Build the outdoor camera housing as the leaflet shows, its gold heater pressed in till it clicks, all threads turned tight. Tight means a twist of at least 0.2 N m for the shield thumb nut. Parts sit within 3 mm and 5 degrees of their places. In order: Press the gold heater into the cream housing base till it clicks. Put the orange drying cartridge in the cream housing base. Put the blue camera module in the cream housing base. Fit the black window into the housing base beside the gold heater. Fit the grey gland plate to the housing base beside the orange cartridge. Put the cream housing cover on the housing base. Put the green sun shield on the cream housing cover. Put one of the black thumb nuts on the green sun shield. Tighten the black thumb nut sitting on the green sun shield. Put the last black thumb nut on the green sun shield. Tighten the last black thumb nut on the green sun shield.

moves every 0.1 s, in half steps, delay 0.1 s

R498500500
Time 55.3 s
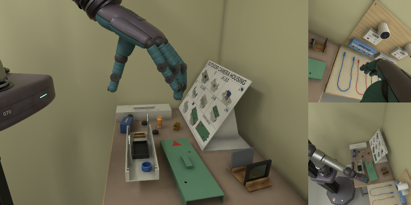C521 R495527343500600500598500482096t515488623i521606624m504606625r487607622l472604602e401424371

hold
Ri501500500r500489501l500498501
Ri502500500m501500500r500458494l502476507
R498498498i502500500m502500500r502437467l506446496
Rm502500500r503450448l507439468
Rl505462455
Rl501489465
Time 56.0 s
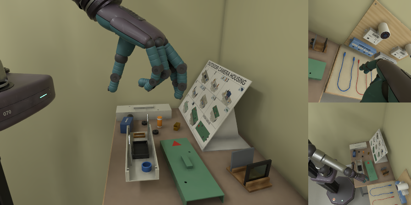C521 R495527343500600500598500482096t515488623i523605624m506606625r489543590l477549597e401424371

Rl500500486
Rr500501495l501500495
Rl501501497 B497498500
Rr500500498l501500498 B489495500
Rr500500499l500501499 B484492500
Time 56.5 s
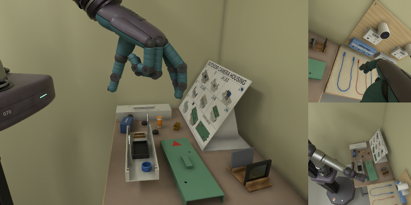C521 R495527343500600500598500482096t515488623i523606624m506606625r490540567l479538561e401424371

B487493500
hold
hold
hold
hold
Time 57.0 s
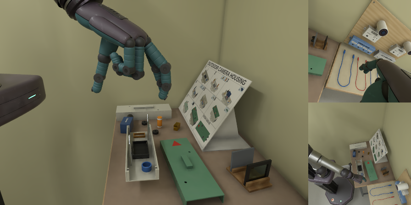C521 R489527341500600500598500482096t515488623i523606624m506606625r490540566l479539560e396424370

hold
hold
hold
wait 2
R498506500e500506500
R498516500e500516500
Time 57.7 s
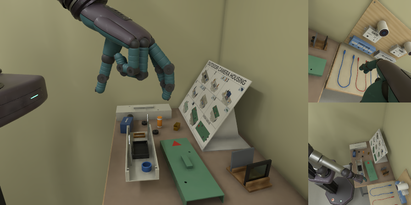C521 R490527341500600500598500482096t515488623i523606624m506606625r490540566l479539560e396424370

R498530500e500530500
R498542498e500542500
R498554498e502550500
R498564498e508554498
R498562500e506554498
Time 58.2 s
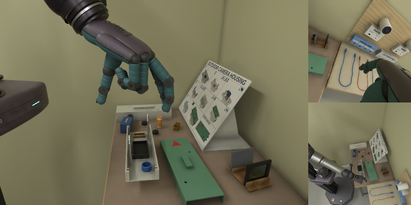C521 R490534341500600500598500482096t515488623i523606624m506606625r490540566l479539560e396430370

R498558500e504554498
R498554500e500554500
R496554498e500554500
R498550498e498554500
R498552498e498554500
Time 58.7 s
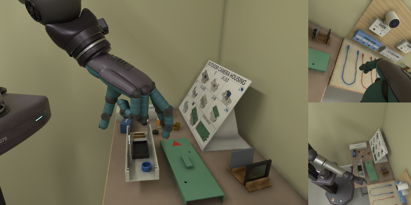C521 R490546341500600500598500482096t515488623i523606624m506606625r490540566l479539560e397441369

R498552500e500554500
R498552500e500554500
R498554500e500554500
R498554500e500554500
R498554500e500554500
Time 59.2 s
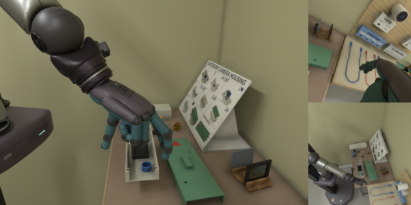C521 R490557341500600500598500482096t515488623i523606624m506606625r490540566l479539560e397452369

R498552500e500554500
R498550500e498554500
R498550500e498554500
R498552500e500554500
R498554498e500554500
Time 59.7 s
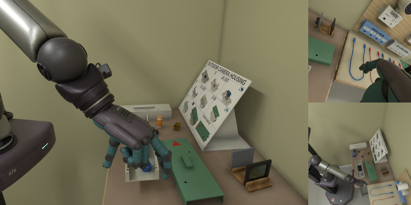C521 R490568341500600500598500482096t515488623i523606624m506606625r490540566l479539560e397463369

R498552498e500554502
R498544498e494554502
R498532500e490546504
R498520498e492532502
hold
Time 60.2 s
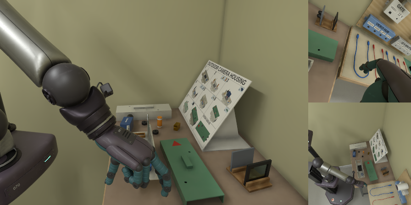C521 R490578341500600500598500482096t515488623i523606624m506606625r490540566l479539560e397474370

hold
R498500500
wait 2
R500498504t500501500i500499500m500499500
R513486531500502500500t500512501i500485501m500488500
R527474565500506500500
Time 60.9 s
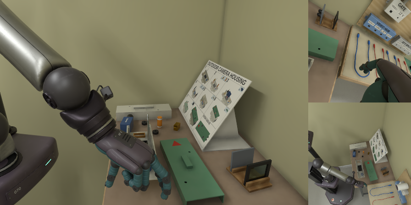C521 R490579341500600500598500482096t515488623i523605624m506606625r490540566l479539560e396476370

R543476604500508500500t500514501i501487500m500488500
R554490631500510500500t500511500i501489500m500488500
R562504645500510500500t500512500i500488500m500488500
R565510651500510498500t500512500i500488500m500488500
R565512651500510498500t500511500i500495500m500488500
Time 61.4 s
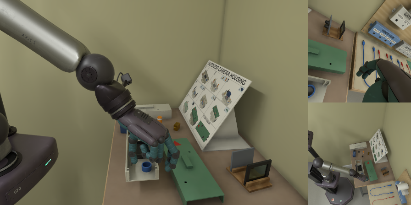C521 R498577361499600500597501478061t515508624i524582625m506586625r490540566l479539560e398476371

R563514651500510498500t500508500i500495500m500495500
R563514651500510498500t500502500m500495500
R561514651502510498500t500498500i500499500m500499500
R555512653502508498500t501508499i500496500m500494499r500500499l500500499
R547512654502508498500t500502500i500499500m500499500
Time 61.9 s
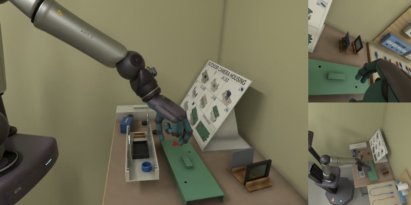C521 R512580393500600499596500471042t515517625i524574625m506575625r490540566l479539560e413480381

R539512658500508498500t500510498i499495499m500495498r500500499
R531514660500510500500t499498500i500501500m500502500r500500501
R521514661500510500500i500502500r500500501l500500501
R515514663502510500500
R507514662500508498500
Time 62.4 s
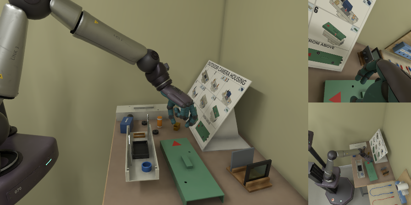C521 R521583425500600499594500465036t515522624i523573625m506573625r490540566l479539559e425488397

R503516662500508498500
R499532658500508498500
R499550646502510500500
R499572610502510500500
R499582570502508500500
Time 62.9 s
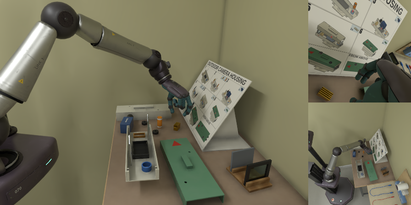C521 R523588459500600499591500459039t515520624i524574625m506574625r490540566l479539560e432501416

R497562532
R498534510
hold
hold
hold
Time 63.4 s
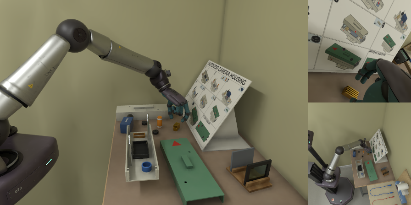C521 R523599468500600500590500456039t515520624i524574625m506574625r490540566l479539560e436511424

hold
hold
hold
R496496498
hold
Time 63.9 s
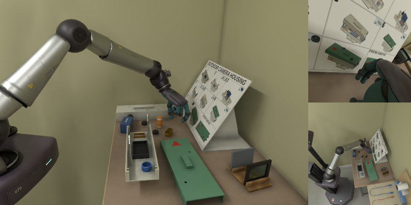C521 R523599468500600500590500456039t515520624i524574625m506574625r490540566l479539560e436511424

hold
hold
R481496475
R466496452500502500500
R447496426
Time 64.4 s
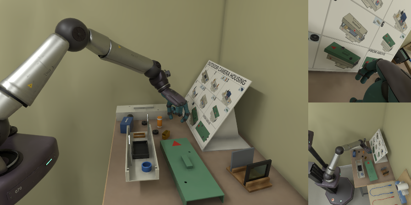C521 R522599466500600500590500456039t515520624i524574625m506574625r490540566l479539560e435510423

R438496413
R440498415498502500500
R449498428
R466500454
R483498475
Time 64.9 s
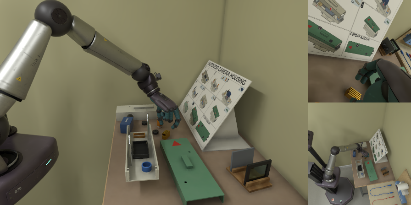C521 R511599451500600500589500455039t515520624i524574625m506574625r490540566l479539560e427498417

hold
hold
hold
R498510498502506500500t500505500i500496500m500496500
R500522498502512500500
R500534498i500496500m500496500
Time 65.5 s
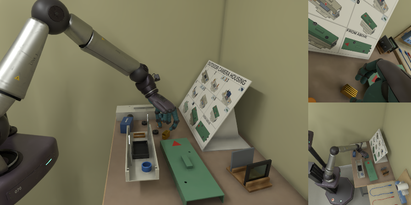C521 R509600449500600500588500453034t515522624i524572625m506572625r490540566l479539560e425497415

R500534498t500504500i500496500m500496500
R498526498i500496500m500496500
R498518498t500503500i500496500m500496500
R498508498t500503500i500496500m500496500
Rt500504500i500496500m500496500
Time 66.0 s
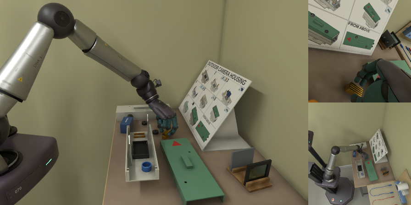C521 R510606449500600500587500450023t515528624i523566625m506566625r490540566l479539560e427500419

Rt500504500i500496500m500496500
Rt500504500i500495500m500496500
Rt500501500i500495500m500496500
Ri500499500m501500500
Rt501512497i499496498m500496498r500500498l500500498
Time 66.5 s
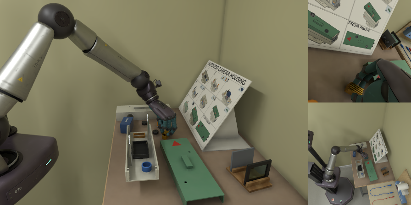C521 R510606449500600500587500450015t515530625i524560626m506561625r490540566l479539560e427500419

Rt503523492i498492496m500492496r500500497l501500497
R498482498500504500500t503528488i498487495m499488494
R498454498500510500500t503526489r500500497l501501497
R490418500500522500500i498486495m499487494r500500497
R478388501500534500500r500500497l500500498
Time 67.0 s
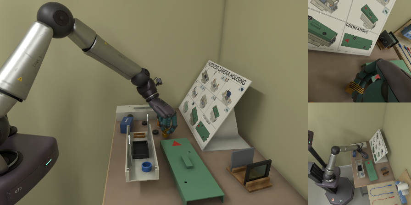C521 R510602449500600500585500447012t515534624i524561625m506561625r490540563l479539556e427499418

R450384504500546500500r500500497l500500498
R418398506500552500500
R388428507500554500500r500501497l500501498
R368458506500552502500
R371480484500554502500
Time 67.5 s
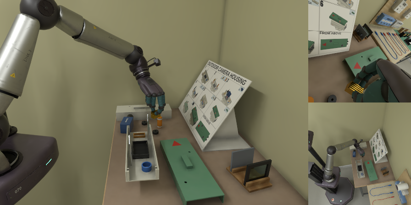C521 R496582450500600501563500423012t515534624i524561625m506561625r491541558l479540553e418493415

R392492451500558502500r499501498l500501498
R434500415500560502500
R483508387500558502500
R515522389500550502500r500502499
R526542409500544500500
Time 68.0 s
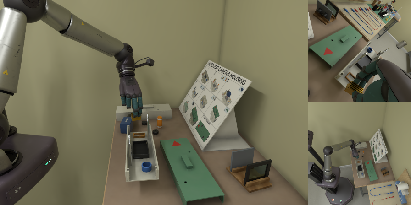C521 R481581437500600501528501404012t515534624i524561625m506561625r490542556l478541551e411489411

R519546443500532500500
R507534470
R501514488500508500500
R498502494
hold
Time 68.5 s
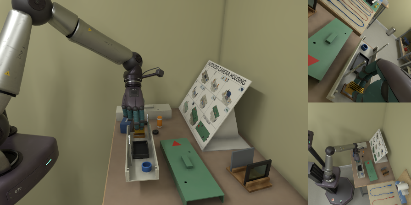C521 R484588428500600501511501401012t515534624i524561625m506561625r490543556l478541551e415490412

hold
R498502498504498500500
R498506498508498500500
R498508498
R498506498
R498506500
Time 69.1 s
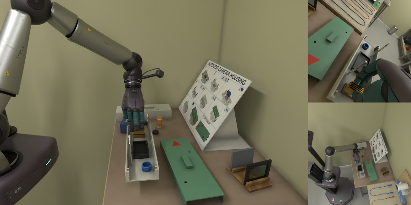C521 R484589428500600504511504401012t515534624i524561625m506561625r490543556l478541551e416490411

hold
R498504498
R498504498
R498506498
hold
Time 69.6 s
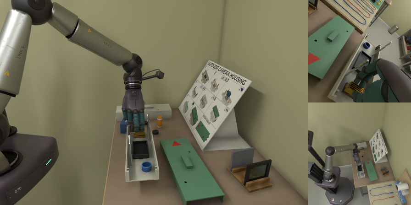C521 R484590428500600505511505401012t515534624i524561625m506561625r490543556l478541551e416490411

hold
R498502498
hold
hold
R496500498
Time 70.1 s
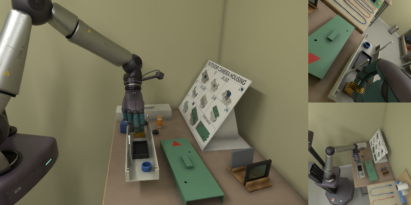C521 R484591428500600505511505401012t515534624i524561625m506561625r490543556l478541551e416490411

hold
hold
R496500498
R496500500
hold
R500500500
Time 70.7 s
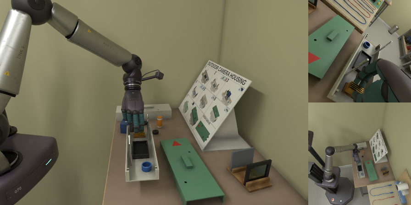C521 R484591428500600505511505401012t515534624i524561625m506561625r490543556l478541551e416490411

hold
R502498500
R502498500
R502498498
hold
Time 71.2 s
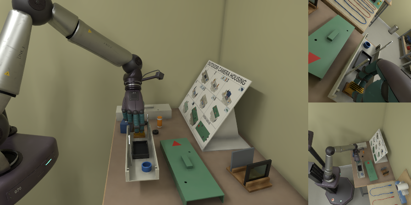C521 R484591428500600505511505401012t515534624i524561625m506561625r490543556l478541551e416490411

hold
hold
R498500496
hold
hold
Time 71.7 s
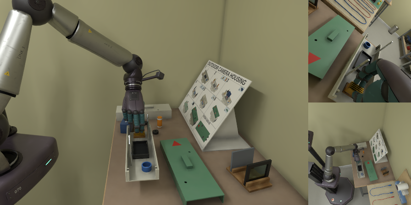C521 R484591428499600505511505401012t515534624i524561625m506561625r490543556l478541551e416490411

R498498500t503525490m499486493
R498498500
hold
hold
hold
R498500498
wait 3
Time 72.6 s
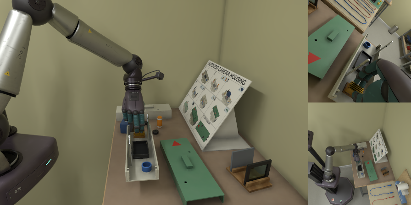C521 R484591428500600505511505401012t515533624i524561625m506561625r490543556l478541551e416490411

R498506498t503530487i497483494m499484492
R498512498t507544473i496475488m498476486r500500501
R498518498t508548469i496473486m498474484
R498518500t508549468i496472485m498473484
R498520498i496472486r500500499
R498522500
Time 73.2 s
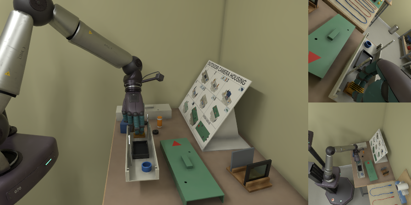C521 R484593428500600505511505401011t515534624i523560625m506560624r490543557l478541551e417491412

R498524498t509550467m499475486
R498526498
R498528498
R498530498
R498532498
R498534500
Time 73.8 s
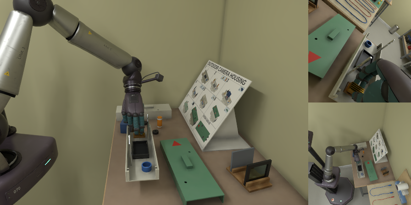C521 R484593428501600505511505401011t515533624i523559624m505559623r490543556l478541551e417491412

R498534500
R498534500
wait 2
R498522500
R498512500
R498500500
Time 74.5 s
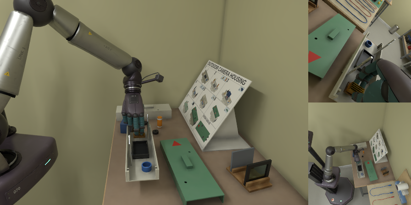C521 R484594427500600505511505401011t515532624i523558624m505558623r490543556l478541551e417491413

R498492500
R498490500
hold
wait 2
R498496498t503530488i498486495m500487494
R498500498t499500500i500499500m500499500
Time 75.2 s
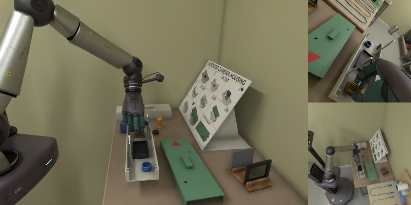C521 R484593428499600504511504401011t515532624i523558625m505558624r490543556l478541551e417491412

Rt500498500i500502500m500502500
R498496500t500497499i500504500m499504500
R498474500500496500500t500490499i500511500m500511500r500499502l500499501
R496450508500488500500t501485499i500518500m500520501r500497503l500498505
R482438535500472500500t500489500i500512500m501513501r500498506
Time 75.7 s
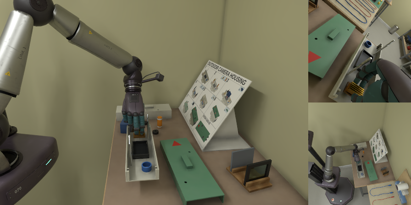C521 R484592428500600505512505401022t515527624i524564625m505564624r490543556l478541551e416491412

R473444571498458500500t500496500m501505501r500499504
R483472605496448500500l501500502
R510498625496446498500r500500502l501500502
R542518626496446498500t500501500
R569526621498448498500r500500502l500500502
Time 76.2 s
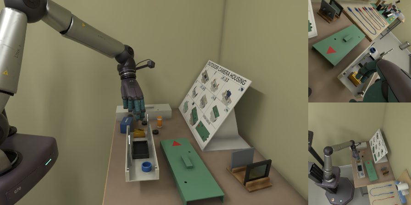C521 R482583442499600503538503408044t515517624i524576625m506576625r490541562l479539556e412489412

R585528614498450498500r500500502l500500502
R591532606498452498500r500500502
R582536590500454498500r500500502
R565538569500462496500
R542526540500474496500
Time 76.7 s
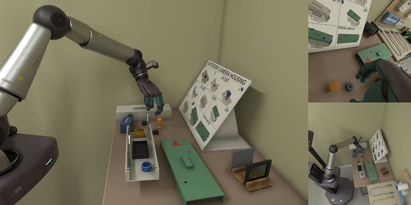C521 R498590466499600500568501427043t515517624i524576625m506576625r490540565l479539559e421502425

R519514519
hold
hold
R498500498
hold
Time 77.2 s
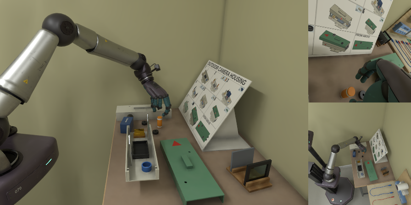C521 R503593472500600500576500435043t515517624i524576625m506576625r490540566l479539559e424506428

R498506498t500504500i500496500m500495500
R498520498502500500500
R498534498t500504500i500496500m500495500
R498542500t500503500i500496500m500495500
R498538500t500503500i500496500m500495500
R498526498t500503500i500496500m500495500
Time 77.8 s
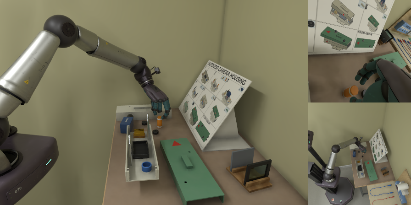C521 R503598472500600500576500435033t515522624i524571625m506570625r490540566l479539559e425508429

R498514498t500503500i500496500m500495500
R498506498t500503500i500496500m500495500
Rt500503500i500496500m500495500
Rt500498500i500496500m500495500
Ri500496500m500495500
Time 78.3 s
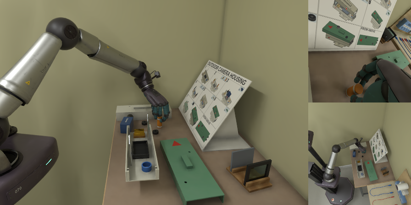C521 R504602472500600501576500435022t515526624i524565625m506562625r490540566l479539559e426509430

Ri500496500m500494499
Ri500496500m500494499
Ri500496500m500495500
R498492496i500496500m500501500
R499466488500506500500i500496500
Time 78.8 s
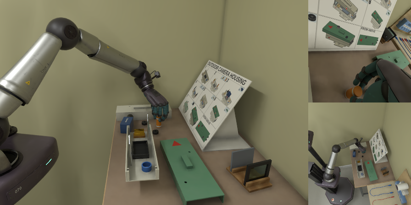C521 R504602472500600501576500435019t515522624i524558625m507554625r490540566l479539559e426509430

R499438472500512500500i500495500
R505420436500520500500i500495500
R509420396500526500500t500504500i499499500m500499500e497446444
R514434364500530500500t500509499i499498499m500497499r500500498l500500499
R515448351500530500500i499499499r500500497l501500497
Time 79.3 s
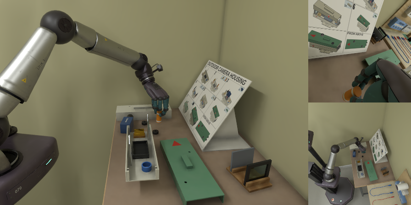C521 R504591464500600501570500429018t515522624i524554626m507556625r490540566l479539559e424503424

R515456345500530500500t501508499i499496498m499496499
R513460344500530500500t501508499i499494498r500500497l501501497
R505460344500530500500t501509498m499495498r500500497
R497462344500530500500m500496498l500500498
R487460343498530500500r500500497l500500498
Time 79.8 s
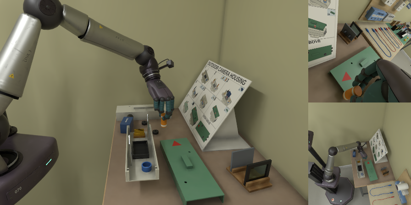C521 R508582432500600501553501415015t515525625i524555626m506555625r490540561l479540555e422492410

R475462345498528500500t501510498l500500498
R463462348498528500500
R449464350500530500500t501511498i498494498r499501498l500501498
R441480353500532500500t501510498
R438500361500534500500
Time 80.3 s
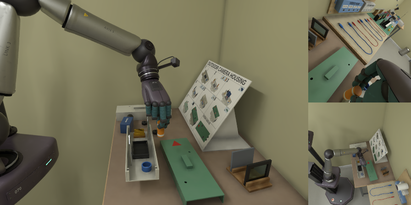C521 R503574401501600501534500406015t515525624i524555626m506554625r490541558l479540553e415484397

R449536394500532502500r500501499l500501499
R465560430500528502500t501512497i499493497m500496498
R482554465498520502500t501510498i499494497r500501499
R493532486498510500500t501509498i499495498m500497499r500501499
hold
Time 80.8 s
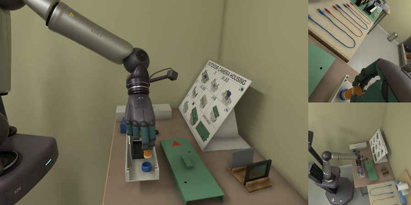C521 R493580380500600501514501401014t515525624i524555625m506554625r490542556l478542551e413482392

Rr500501500
hold
hold
R498500498496500502500
R498500498490500506500
R498500500486500507500
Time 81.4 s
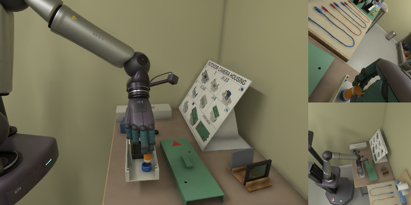C521 R493582380500600500512500401015t515525624i524555626m506555625r490543556l478542551e414482393

R498502500486500507500
R496504500
R496506498
hold
R498504498
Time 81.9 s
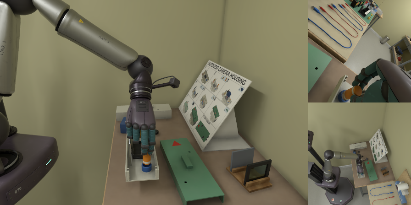C521 R493582380496600492512492401015t515525624i524555626m506555625r490543556l478542551e416484396

R498506498
R498508500
R498508500
R498508500
hold
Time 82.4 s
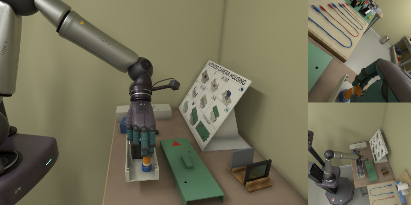C521 R493584380496600492512492401015t515525624i524555626m506555625r490543556l478542551e417484397

hold
Rt501510498i498493498m500495498
Rt501511498
Rt501512497i498492497m499494497
hold
R496504498t502521494i497489495m499492495l500500501
R496512498t504531489i496485493m499487493
